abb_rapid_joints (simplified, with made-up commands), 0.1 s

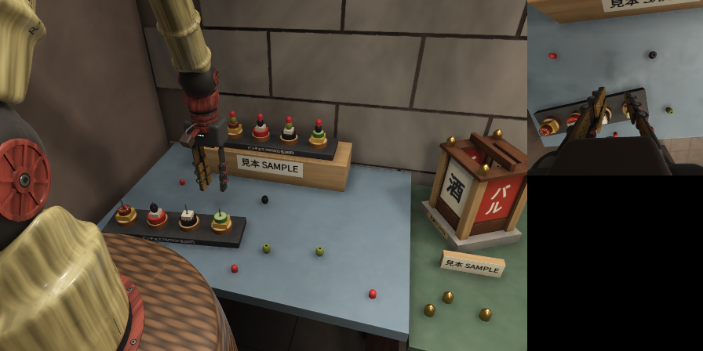R joints -14 38 37 79 1 26 13, 604 151 110, 0 1 -100, 1 -100 -1, 38. Torso joints 416. Base. Camera -76 -282 685, 75 32 -58, 36 -93 -5
MoveAbsJ [-14.4,37.8,37.0,78.5,1.2,26.3,12.7], v10, fine, tool0;
g_MoveTo 38.2;
Set_torso [415.7];
Set_base [0.0,0.0,0.0];

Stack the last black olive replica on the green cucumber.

MoveAbsJ [-10.0,42.0,35.5,74.2,0.4,27.6,9.1], v300, fine, tool0;
Set_base [0.2,0.0,0.0];
